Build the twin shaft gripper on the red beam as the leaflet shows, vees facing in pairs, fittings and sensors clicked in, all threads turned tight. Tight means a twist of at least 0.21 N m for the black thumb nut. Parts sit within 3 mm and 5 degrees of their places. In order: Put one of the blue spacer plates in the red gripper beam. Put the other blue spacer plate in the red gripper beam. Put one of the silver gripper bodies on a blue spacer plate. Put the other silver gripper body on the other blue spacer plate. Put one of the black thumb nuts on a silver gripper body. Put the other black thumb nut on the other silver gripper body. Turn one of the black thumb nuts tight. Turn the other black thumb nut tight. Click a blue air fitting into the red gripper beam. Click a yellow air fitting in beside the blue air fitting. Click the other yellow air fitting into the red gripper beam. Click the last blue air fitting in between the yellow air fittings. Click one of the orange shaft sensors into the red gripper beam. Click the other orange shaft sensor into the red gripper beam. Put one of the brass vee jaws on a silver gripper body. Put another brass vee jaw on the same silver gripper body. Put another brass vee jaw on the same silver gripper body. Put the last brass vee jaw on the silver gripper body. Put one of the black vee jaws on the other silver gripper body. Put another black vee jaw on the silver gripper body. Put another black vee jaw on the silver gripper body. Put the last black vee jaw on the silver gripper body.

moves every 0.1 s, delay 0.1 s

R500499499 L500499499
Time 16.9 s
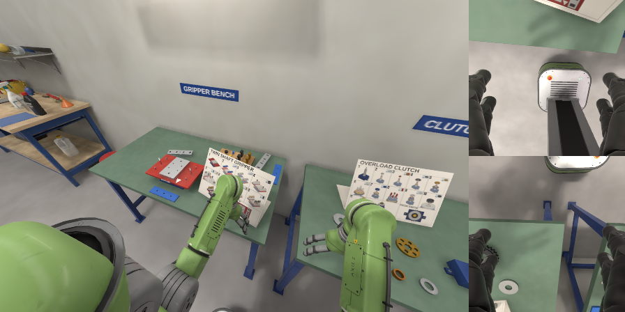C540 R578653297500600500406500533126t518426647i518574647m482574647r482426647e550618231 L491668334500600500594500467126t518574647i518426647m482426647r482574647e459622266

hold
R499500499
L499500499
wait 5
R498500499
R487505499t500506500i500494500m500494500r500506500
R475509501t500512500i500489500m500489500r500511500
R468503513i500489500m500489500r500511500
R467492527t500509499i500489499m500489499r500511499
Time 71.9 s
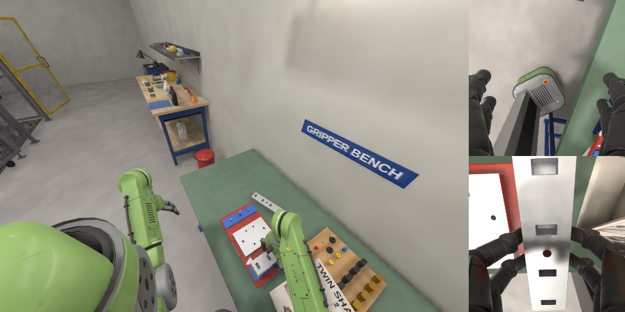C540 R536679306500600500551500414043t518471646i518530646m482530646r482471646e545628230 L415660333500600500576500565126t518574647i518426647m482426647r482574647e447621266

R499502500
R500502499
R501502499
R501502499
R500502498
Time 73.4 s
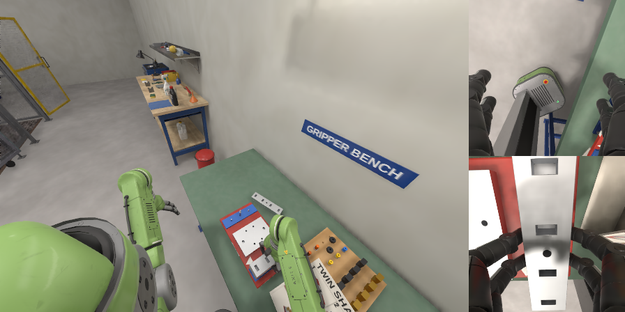C540 R535688306500600500551500414043t518471646i518530646m482530646r482471646e545632230 L415660333500600500576500565126t518574647i518426647m482426647r482574647e447621266

R500502499
R500502498
R500502498
R500502499
R500502499
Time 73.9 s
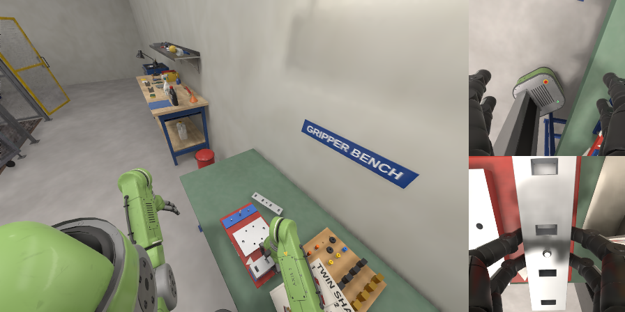C540 R535690306500600500551500414043t518471646i518530646m482530646r482471646e545633229 L415660333500600500576500565126t518574647i518426647m482426647r482574647e447621266

R500502499
R500503499
R500503499t500529489m500457479
R500502498
R500500499
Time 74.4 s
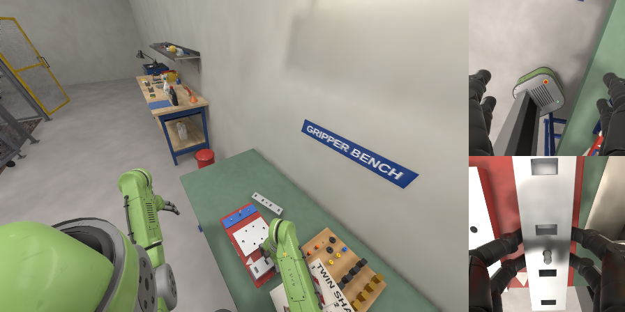C540 R535693306500600500551500414043t518471646i518530646m482530646r482471646e545634229 L415660333500600500576500565126t518574647i518426647m482426647r482574647e447621266

R500500499
hold
hold
R500497499
hold
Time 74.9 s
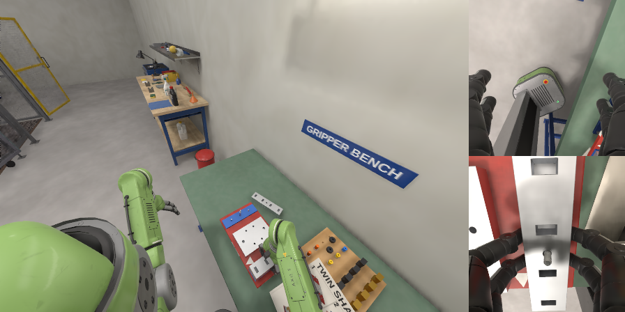C540 R535693306500600500551500414043t518471646i518530646m482530646r482471646e545634230 L415660333500600500576500565126t518574647i518426647m482426647r482574647e447621267

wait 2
R500497498
hold
R500497499
hold
R500500499t500521493i500468489m500468488r500531488
R500501499t500506499i500490498m500490498r500510498
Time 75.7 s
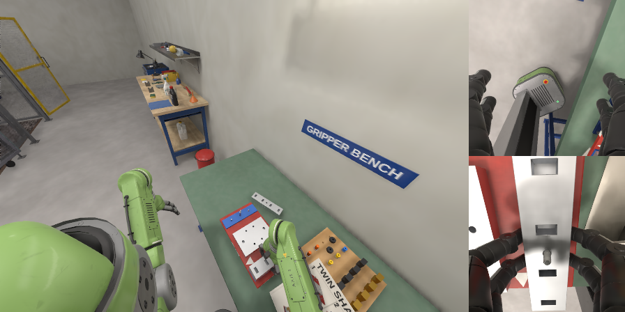C540 R535693306500600500551500414043t518471646i518530646m482530646r482471646e545634229 L415660333500600500576500565126t518574647i518426647m482426647r482574647e447621266

R501502499t500499500i500501500m500501500r500499500
Rt500499500i500501500m500501500r500499500
Rt500498500i500501500m500501500r500498500
Rt500498500i500501500m500501500r500498500
Rt500494500i500505500m500506500r500494500
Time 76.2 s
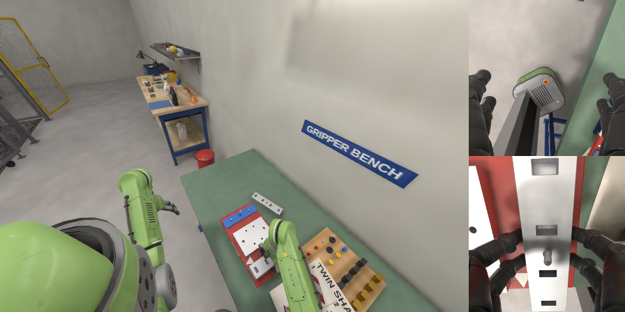C540 R536694306500600500551500414049t518468646i518533646m482533646r482468646e545634230 L416660333500600500576500565126t518574647i518426647m482426647r482574647e447621267

R500499498t500492500i500509500m500509500r500492500
R500497498i500507500m500507500
R500489499i500504500
R501480499m500501500
R502469501
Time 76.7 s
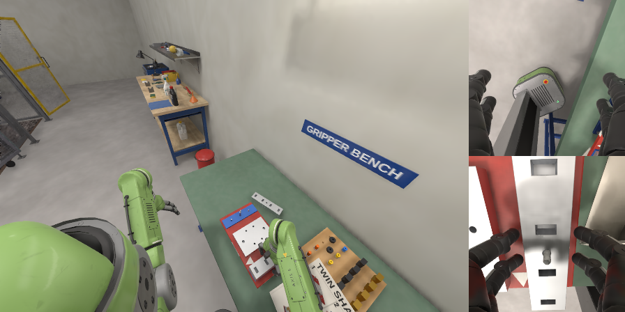C540 R535690306500600500551500414064t518460646i518540646m482540646r482460646e545633230 L415660333500600500576500565126t518574647i518426647m482426647r482574647e447621267

R506461505
R514462513
R522469521
R528480528
R531490530
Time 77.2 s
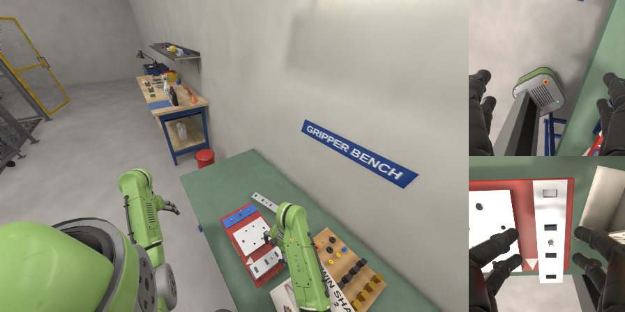C540 R544672315500600500551500414064t518460646i518540646m482540646r482460646e546625240 L416660333500600500576500565126t518574647i518426647m482426647r482574647e447621267

R528497526
R521500519
R511500510
R503499502501499500500
R500499498
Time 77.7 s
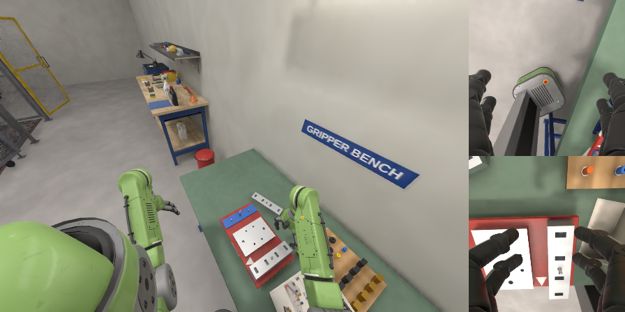C540 R553672324500600500551500414064t518460646i518540646m482540646r482460646e548623248 L415660332500600500576500565126t518574647i518426647m482426647r482574647e447621266

hold
B500501500
B503506498
B508516494
B513526489
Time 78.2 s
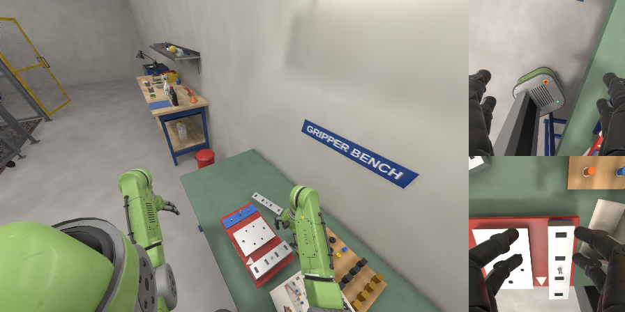C540 R553672325500600501552501414064t518460646i518540646m482540646r482460646e546623250 L415659333499600501576500565126t518574647i518426647m482426647r482574647e446621268

B517536485
B521544483
R497500502 B525550480
B527554479
B527556478
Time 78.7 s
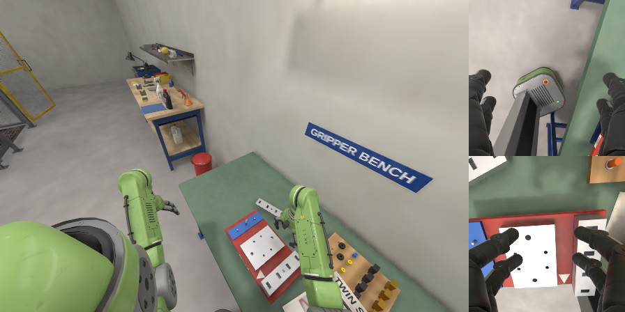C540 R554672324500600500552500414064t518460646i518540646m482540646r482460646e549623249 L416660333500600500576500565126t518574647i518426647m482426647r482574647e448621267

B527555478
B526553478
B524549480
B521543483
B518535486
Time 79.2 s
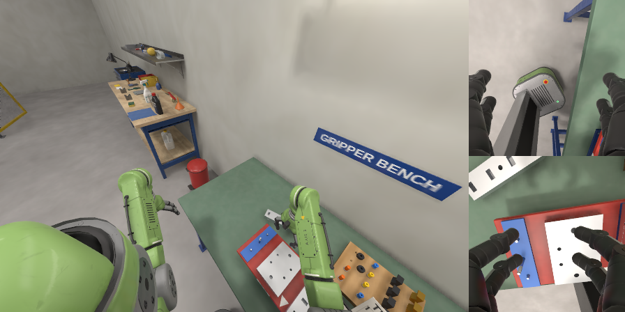C540 R554672324500600500552500414064t518460646i518540646m482540646r482460646e548623249 L416660332500600500576500565126t518574647i518426647m482426647r482574647e447621267

B513527489
B507516493
B503506497
hold
hold
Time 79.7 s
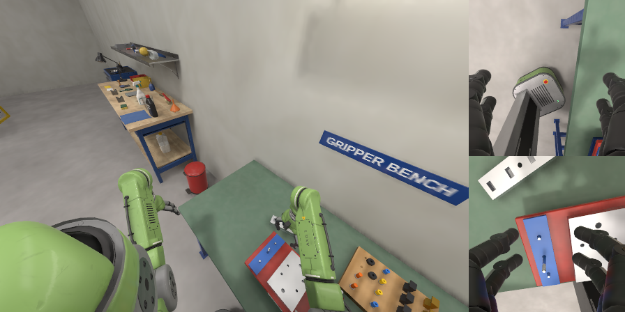C540 R554672323500600500552500414064t518460646i518540646m482540646r482460646e549623247 L416660332500600500576500565126t518574647i518426647m482426647r482574647e449621265

hold
hold
hold
hold
hold
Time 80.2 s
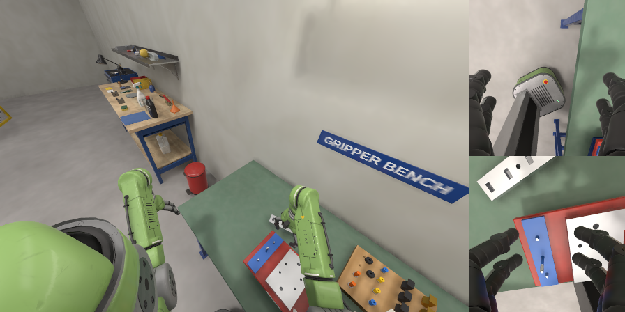C540 R554672324500600500552500414064t518460646i518540646m482540646r482460646e549623248 L416660333500600500576500565126t518574647i518426647m482426647r482574647e448621266

hold
hold
R507505507500505500500
R512511518500512500500
R516514526500521500500
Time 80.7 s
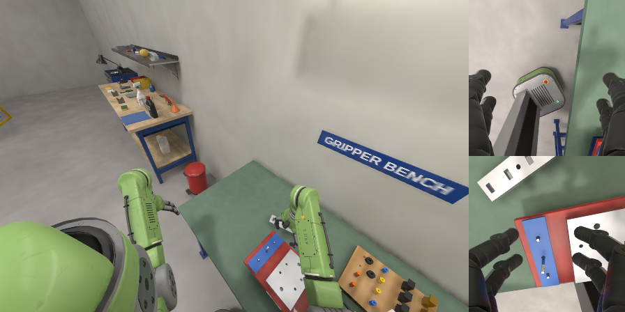C540 R556674328500600500544500410064t518460646i518540646m482540646r482460646e549624253 L415660333500600500576500565126t518574647i518426647m482426647r482574647e447621267

R518516529501529500500
R519518529501534500500
R518519527501535500500
R518520525501534500500
R516524523502534499500
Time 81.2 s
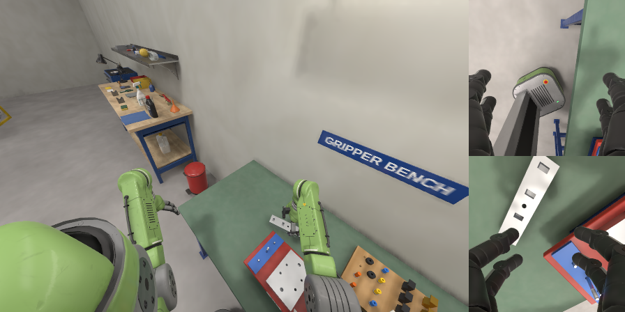C540 R564684342500600499492499400064t518460646i518540646m482540646r482460646e554625267 L415660332500600500576500565126t518574647i518426647m482426647r482574647e447621266

R514530520502533499500
R511534516501529500500
R506534509501518500500
R503530504
R501518500
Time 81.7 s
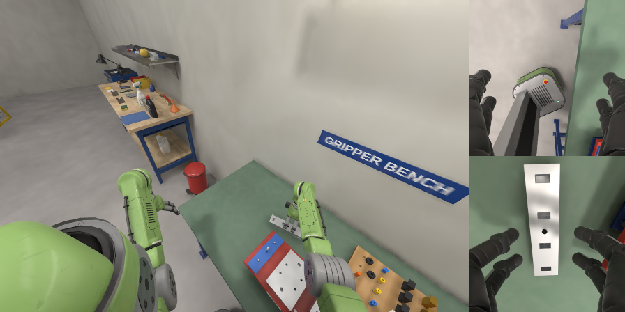C540 R570702350500600499448499415064t518460646i518540646m482540646r482460646e556625276 L415660332500600500576500565126t518574647i518426647m482426647r482574647e447621266

hold
hold
R500499498501500500500
R500500499
R500501499
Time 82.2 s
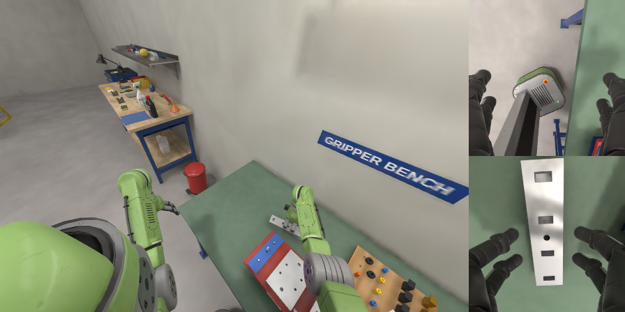C540 R570704351500600500448500415064t518460646i518540646m482540646r482460646e556626276 L415660332500600500576500565126t518574647i518426647m482426647r482574647e447621266

R499508500500499500500
R499515500500498500500
R499518500501498500500
R499518499
R500516498501499500500
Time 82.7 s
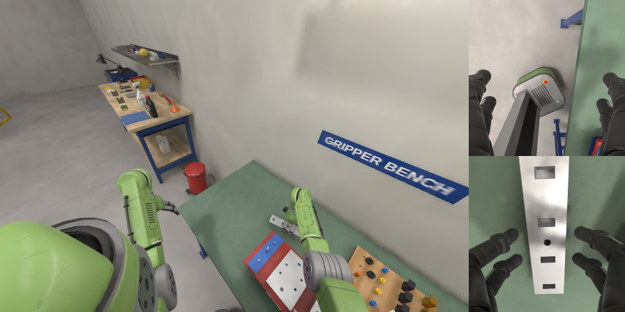C540 R570710351500600500450500413064t518460646i518540646m482540646r482460646e556626278 L415660332500600500576500565126t518574647i518426647m482426647r482574647e447621266

R500512499
R501507498
R500501499
hold
hold
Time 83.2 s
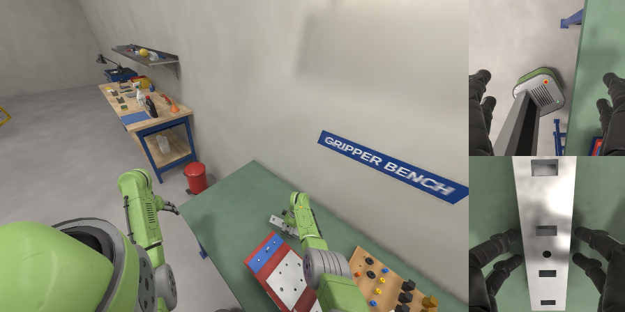C540 R570715351500600501451501413064t518460646i518540646m482540646r482460646e557626279 L415660332500600500576500565126t518574647i518426647m482426647r482574647e447621266

R501499499500501500500t500503500i500497500m500497500r500503500
Rt500508500i500492500m500492500r500508500
R500499499500500500500t500512500i500488500m500488500r500512500
Rt500511500i500488500m500488500r500512500
Rt500507499i500489498m500489498r500511498
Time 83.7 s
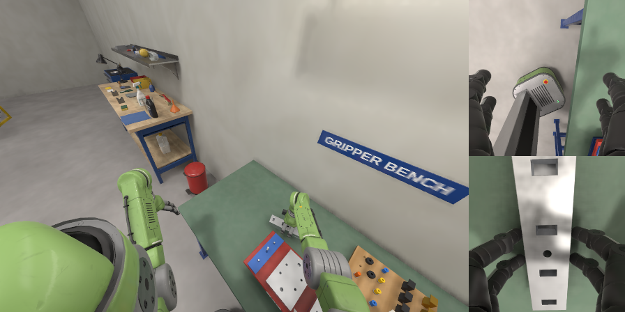C540 R570715351500600500450500413047t518469647i518532647m482532647r482469646e557626279 L415660332500600500576500565126t518574647i518426647m482426647r482574647e447621266

Rt500518495i500473492m500474492r500526492
Rt500529489i500458482m500459482r500540482
Rt500531487i500457480m500457480r500543480
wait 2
R501497498
R500493498
R500482499
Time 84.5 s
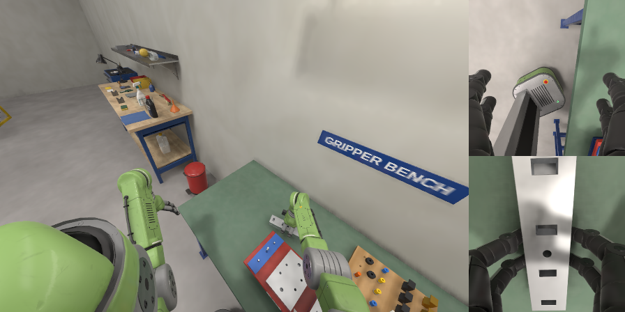C540 R569715350500600500450500413043t518471646i518530646m482530646r482471646e556626278 L415660332500600500576500565126t518574647i518426647m482426647r482574647e447621266

R499468500501499500500
R496456496500494500500
R491446490500488500500
R485444486500479500500
R480450480500472500500
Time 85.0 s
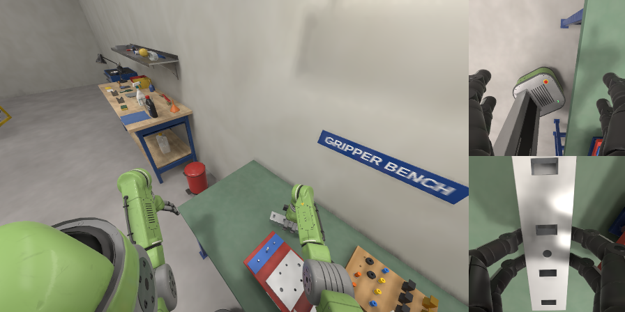C540 R566693347500600501467501406043t518471646i518530646m482530646r482471646e553628269 L415660332500600500576500565126t518574647i518426647m482426647r482574647e447621266

R475457476500468500500
R472461472499467500500
R468466469499467500500
R466470467499467500500
R465475466499467500500
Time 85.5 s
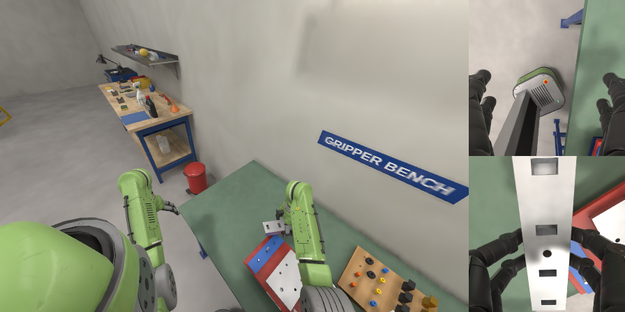C540 R548674330500600501532501405043t518471646i518530646m482530646r482471646e547626255 L415660332500600500576500565126t518574647i518426647m482426647r482574647e447621266

R464480465499468500500
R465492465499472500500e492496471
R468503468499478501500e494501473
R478514478499487501500e497506481
R490520490e499508491
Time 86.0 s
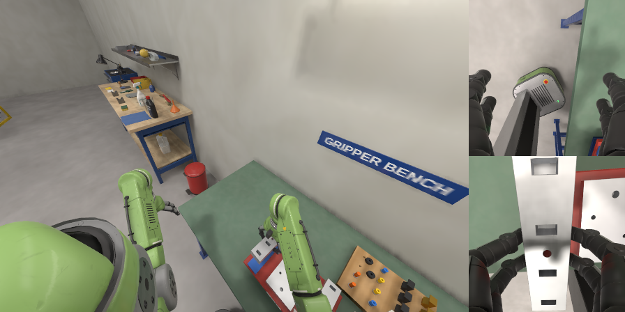C540 R534675316500600500565500424043t518471646i518530646m482530646r482471646e544627241 L415660333500600500576500565126t518574647i518426647m482426647r482574647e448621267

R497514496e500504497
hold
R501497499
hold
hold
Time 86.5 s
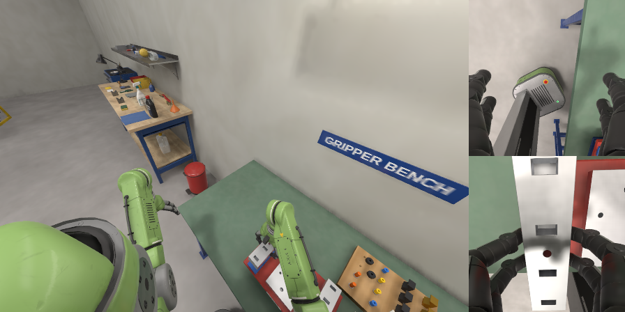C540 R533679315499600500565500424043t518471646i518530646m482530646r482471646e544628239 L415660332500600500576500565126t518574647i518426647m482426647r482574647e447621266

R500498499501500500500
R500500499
R501501499
R501501499
R500502498
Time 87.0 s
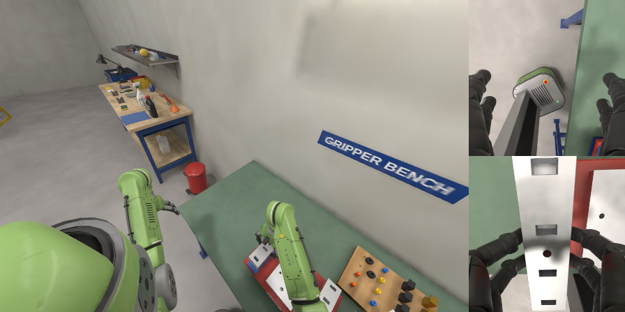C540 R533681315499600500565501424043t518471646i518530646m482530646r482471646e544629239 L415660333500600500576500565126t518574647i518426647m482426647r482574647e447621266

R500502498
R500503498500500499500
R500502499
R500502499
R501502499
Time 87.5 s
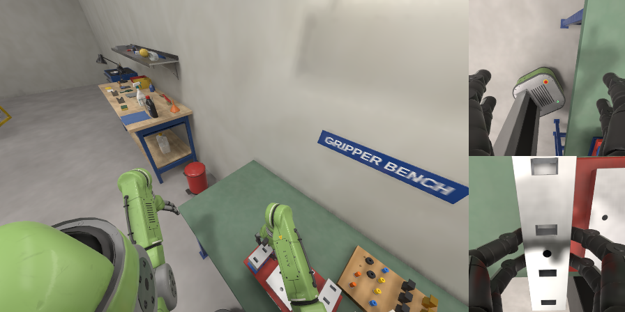C540 R533684315500600500565500424043t518471646i518530646m482530646r482471646e544630239 L415660333500600500576500565126t518574647i518426647m482426647r482574647e447621266

R501503498
R500502498
R500502499
R500502499501500500500
R501502499
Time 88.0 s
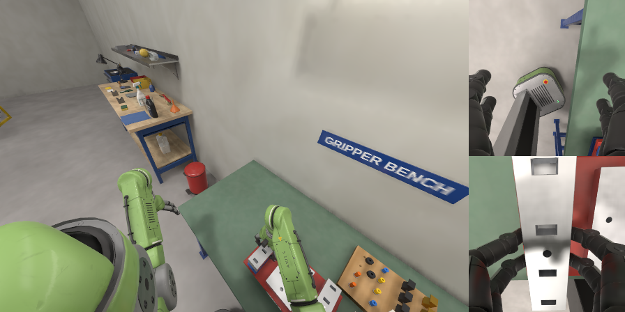C540 R533687315500600500565500424043t518471646i518530646m482530646r482471646e544631238 L415660333500600500576500565126t518574647i518426647m482426647r482574647e447621266

R500502498
R500502499
R500502499
R500502499
R500502498
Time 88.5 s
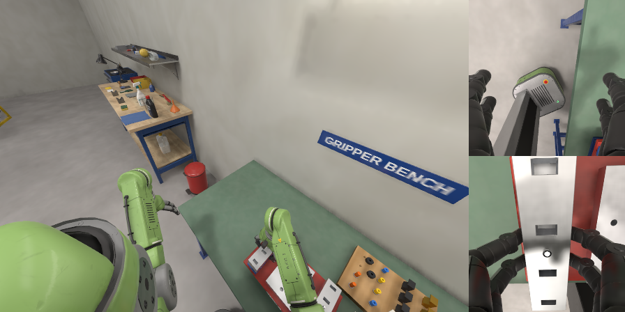C540 R533690315500600500565500424043t518471646i518530646m482530646r482471646e544632238 L415660333500600500576500565126t518574647i518426647m482426647r482574647e447621266

R501502498
R501502499
R500502499
R500502499
R501503499
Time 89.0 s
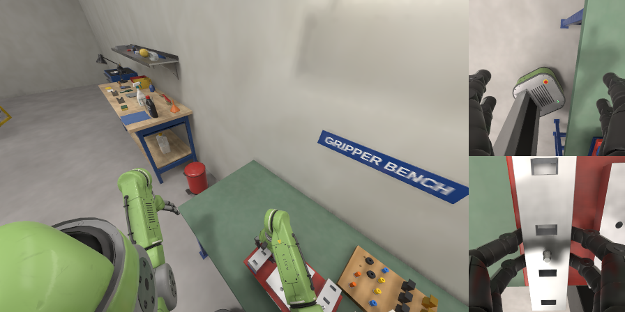C540 R533693315500600500565500424043t518471646i518530646m482530646r482471646e544633238 L415660333500600500576500565126t518574647i518426647m482426647r482574647e447621266

R501502499
hold
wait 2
R501497499
hold
hold
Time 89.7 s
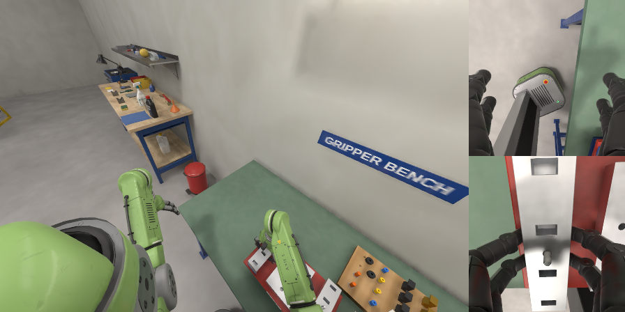C540 R533693315500600500565500424043t518471646i518530646m482530646r482471646e544633238 L415660333500600500576500565126t518574647i518426647m482426647r482574647e447621266

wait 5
Rt500528489i500459481m500459482r500540482
R500501499t500514496i500478494m500479494r500521494
R500502499500501500500t500499500i500500501m500500501r500500501
Ri500501500m500501500r500499500
R501501498500500500500t500498500i500501500m500501500r500498500
Rt500498500i500501500m500501500r500498500
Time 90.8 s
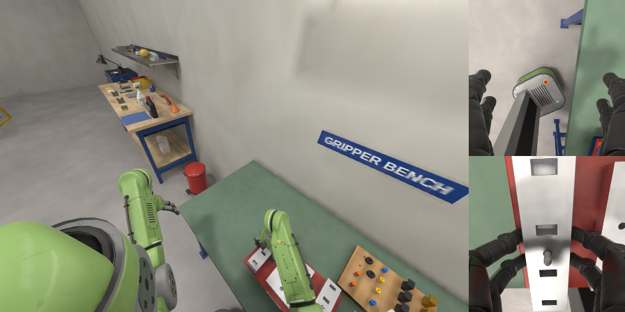C540 R533693316500600501565500424048t518468646i518532647m482533646r482469646e544633239 L416660333500600500576500565126t518574647i518426647m482426647r482574647e447621267

Rt500497500i500502500m500502500r500497500
Rt500492500i500508500m500508500r500491500
R500498498r500492500
R500489498i500506500m500505500r500494500
R502478499m500502500
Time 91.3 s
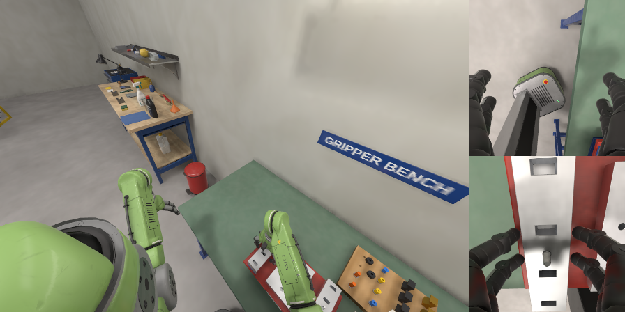C540 R533690315500600501565500424064t518460646i518540647m482540646r482460646e544633238 L415660333500600500576500565126t518574647i518426647m482426647r482574647e447621267

R513470499
R526467498t500500501
R539474497500503500500
R549483496499505500500
R553490496499507500500
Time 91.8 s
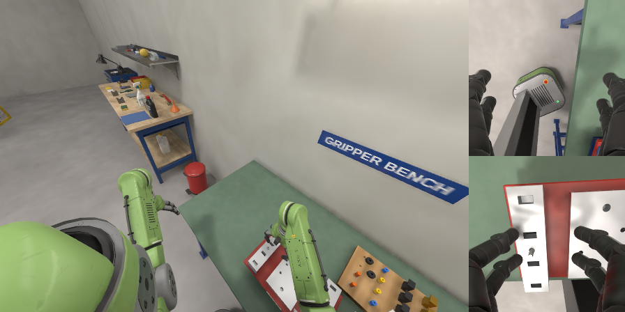C540 R551677314500600501561501421064t518460647i518540647m482540646r482460646e547628238 L416660333500600500576500565126t518574647i518426647m482426647r482574647e447621267

R554494496500508499500
R554497496500508499500
R553498496499508499500
R554499496500509499500
R554500496500509499500
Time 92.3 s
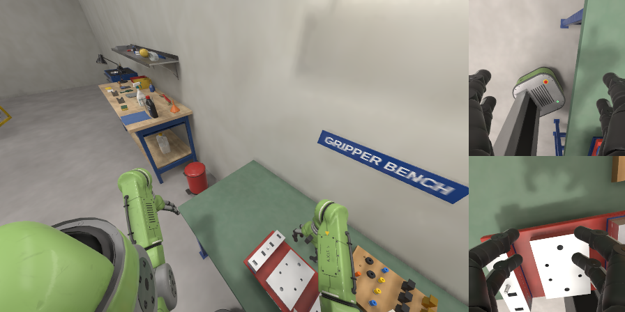C540 R577676313500600501549501413064t518460647i518540647m482540646r482460646e553626240 L415660333500600500576500565126t518574647i518426647m482426647r482574647e447621267

R554501496500508499500
R554502496500508499500
R554503496500509499500
R553504496500509499500
R553504496500508499500
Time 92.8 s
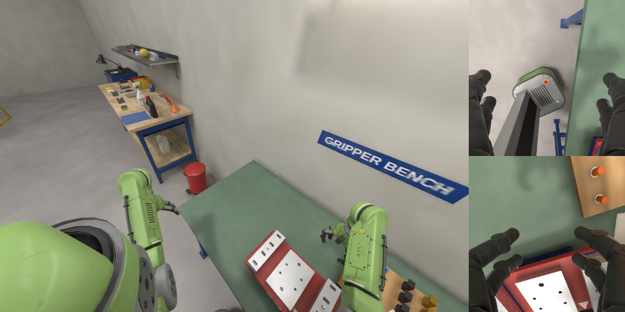C540 R609678311500600500533500406064t518460647i518540647m482540646r482460646e564624247 L415660333500600500576500565126t518574647i518426647m482426647r482574647e447621266

R553504496500508499500
R553506497501509499500
R553507497501509499500
R552509496500508499500
R551512496500508499500
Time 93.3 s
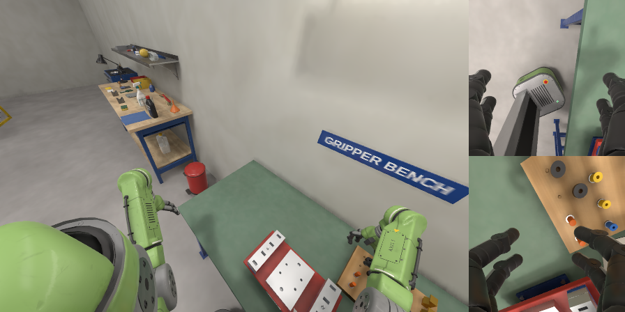C540 R638682309499600499518500402064t518460647i518540647m482540646r482460646e580621255 L415660333500600500576500565126t518574647i518426647m482426647r482574647e447621266

R550517497501506499500
R545521498501504498500
R531526498
R517527499501501498500
R506517499
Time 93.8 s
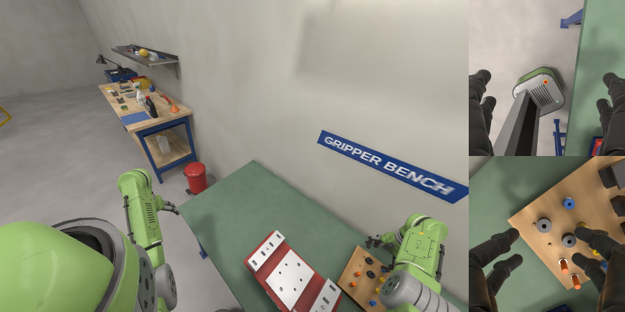C540 R654694308499600499512500401064t518460647i518540647m482540646r482460646e595616261 L415660332500600500576500565126t518574647i518426647m482426647r482574647e446621266

hold
R498500500501500499500
hold
Rt500503500i500497500m500497500r500503500
R499500500t500505500i500495500m500495500r500505500
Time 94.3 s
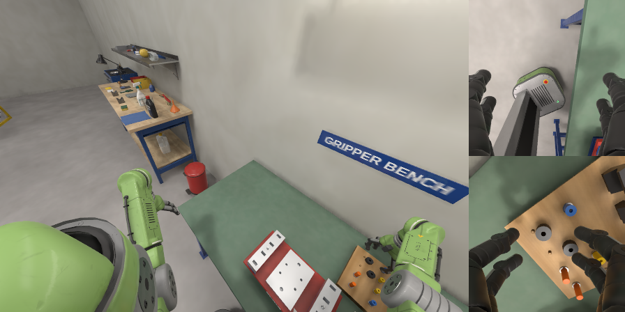C540 R655696308500600500512500401062t518461647i518539647m482539646r482461646e596617261 L415660333500600500576500565126t518574647i518426647m482426647r482574647e447621266

R499501500t500505500
R499502500t500505500i500495500m500495500r500505500
R499502500t500505500i500495500m500495500r500505500
R498501500t500505500i500495500m500495500r500505500
R498501499t500506500i500495500m500495500r500505500
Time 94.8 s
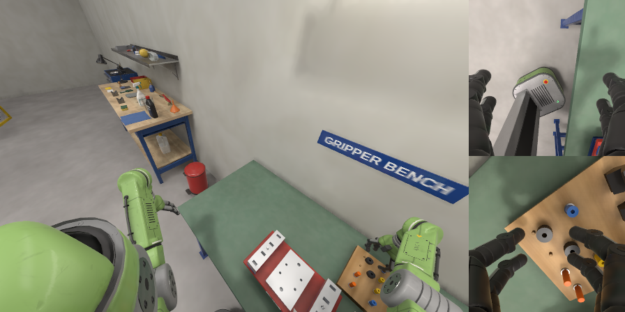C540 R655697309500600500512500401047t518469647i518532647m482532647r482468646e596617261 L415660332500600500576500565126t518574647i518426647m482426647r482574647e447621266

R498501499t500506500i500495500m500495500r500505500
R499502500t500506500i500495500m500495500r500505500
R499501500t500506500i500495500m500495500r500505500
R499501500t500506500i500495500m500495500r500505500
R498502499t500506500i500495500m500495500r500504500
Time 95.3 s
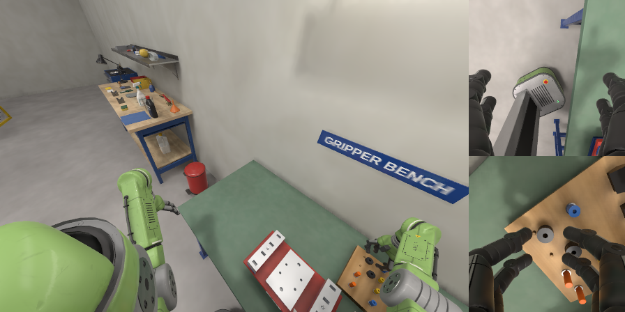C540 R654699309500600500512500401031t518479647i518525647m482525647r482475646e596617262 L415660332500600500576500565126t518574647i518426647m482426647r482574647e447621266

R498502499t500506500i500495500m500495500r500504500
R498507499t500506500i500495500m500495500r500504500
R498513500t500506500i500495500m500495500r500504500
R498519501t500506500i500495500m500495500r500504500
R498522501t500506500i500495500m500495500r500504500
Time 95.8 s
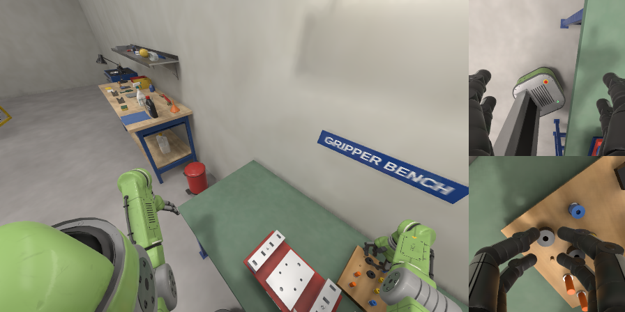C540 R654706309500600500512500401015t518488647i518518647m482518647r482481646e597617263 L415660333500600500576500565126t518574647i518426647m482426647r482574647e447621266

R498518501t500506500i500495500m500495500r500504500
R498512500t500506500i500495500m500495500r500504500
R499505499500501500500t500500499i500494500m500495500r500504500
Ri500494500m500495500r500504500
Ri500494500m500500499r500504500
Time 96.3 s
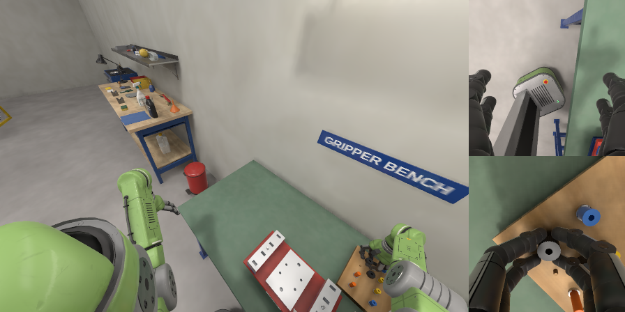C540 R654711310500600500511500401004t518491646i518511647m482512647r482486646e599615265 L415660332500600500576500565126t518574647i518426647m482426647r482574647e447621266

Rt500499500i500494500m500501500r500504500
Ri500494500r500504501
Rt500499500r500505500
R498498499t500503499i500495497m500496498r500504498
R498497499t500509497i500487493m500487495r500512494
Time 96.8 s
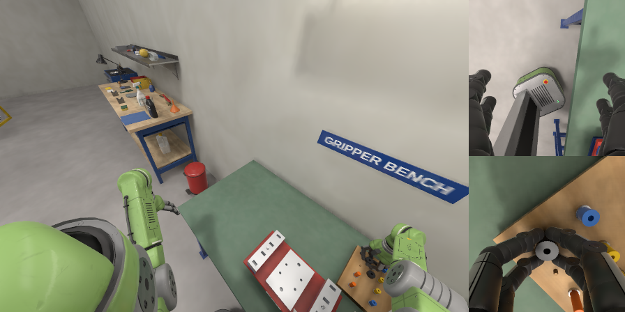C540 R653710310500600500511500401000t518490646i518506647m482513647r482490647e599615265 L415660332500600500576500565126t518574647i518426647m482426647r482574647e447621266

R499494499t500514493i500480488m500479490r500519489
R498489499t500514493i500479488m500479490r500520489
R493481499t500510495i500483491m500485493r500516492
R485473499500499500500t500507497i500488494m500489495r500512495
R472469500t500509496i500486492m500488494r500514493
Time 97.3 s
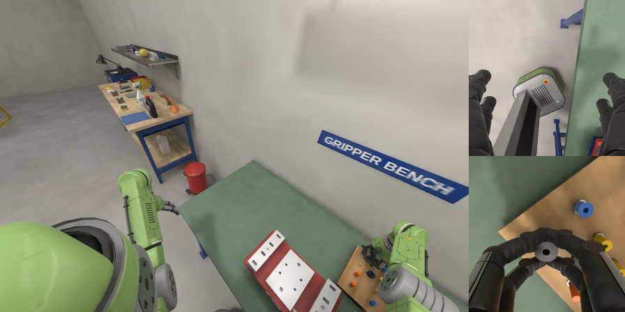C540 R651703309500600500512500401000t519495645i518501645m482506644r482493645e593619261 L415660332500600500576500565126t518574647i518426647m482426647r482574647e446621266

R461469501500500500500t500510495i500484491m500485493r500517492
R454473501t499512494i500481489m500483491r500519490
R451477502
R450481502r500519490
R451483502
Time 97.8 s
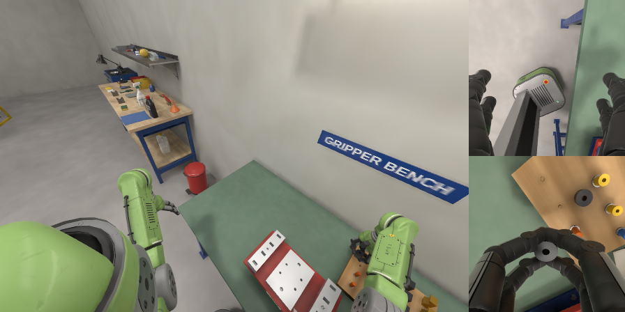C540 R625688311501600501512501401000t519495645i518502645m482505644r482493645e575626253 L415660333500600500576500565126t518574647i518426647m482426647r482574647e447621266

R450484502
R450483502
R449484502e477497489 Le500501500
R449486502
R449488502
